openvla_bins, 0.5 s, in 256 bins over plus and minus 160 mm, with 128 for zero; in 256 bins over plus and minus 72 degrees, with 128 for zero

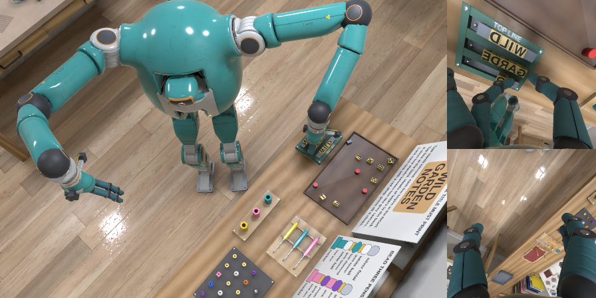R -373 138 1133, 12 45 89, 99 -5 -11, 126, tips 0 -75 146, 12 74 147, -12 74 147. L 325 -10 1427, 11 45 89, -29 87 -40, 65, tips 0 21 146, 12 -104 128, -12 -19 147. Base. Camera 1361, -12 -44 -89

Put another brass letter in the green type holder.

128 128 128 128 128 128 255 128 128 128 128 128 128 128 128 128 131 176 102 142 173 216 132 128 128 128 128 128 128 128 128 128 128 128 128
